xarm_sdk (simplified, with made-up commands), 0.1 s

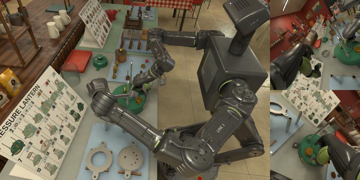R 411 44 122, 0 0 -100, 100 5 0, 32, tips 14 14 124, 15 79 126, 6 43 74, -10 39 65, -22 39 59. L 563 191 246, 14 -35 -93, -37 85 -37, 28, tips 16 -17 107, 16 -76 108, 6 -44 74, -10 -40 66, -21 -39 59. Base. Camera 408 705 808, 3 -71 -71, -99 -9 5
right.set_servo_cartesian([410.6, 44.5, 121.8, 179.8, -0.1, 93.2])
right.set_gripper_position(283)
right.move_thumb(14.3, 14.2, 124.3)
right.move_index(15.0, 79.1, 125.5)
right.move_middle(6.1, 43.2, 74.1)
right.move_ring(-9.8, 39.3, 64.6)
right.move_little(-21.5, 39.1, 59.3)
left.set_servo_cartesian([563.0, 191.3, 245.6, -158.2, -0.6, -157.0])
left.set_gripper_position(246)
left.move_thumb(15.8, -17.2, 106.8)
left.move_index(16.4, -76.4, 108.2)
left.move_middle(6.4, -43.5, 74.3)
left.move_ring(-9.9, -40.4, 66.0)
left.move_little(-21.0, -38.9, 59.5)
base.move(0.0, 0.0, 0.0)

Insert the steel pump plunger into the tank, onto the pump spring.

right.set_servo_cartesian([399.6, 11.6, 149.8, 179.5, -0.1, 93.6])
right.move_thumb(14.1, 14.5, 124.3)
right.move_index(15.0, 79.5, 125.4)
right.move_middle(6.1, 43.1, 74.2)
right.move_ring(-9.5, 40.2, 65.4)
right.move_little(-20.8, 39.3, 59.2)
left.set_servo_cartesian([562.9, 191.3, 245.5, -158.3, -0.5, -157.0])
left.set_gripper_position(247)
left.move_thumb(15.7, -17.1, 106.7)
left.move_middle(6.5, -43.7, 73.8)
left.move_little(-21.6, -38.8, 59.5)
base.move(0.0, -0.1, 0.0)
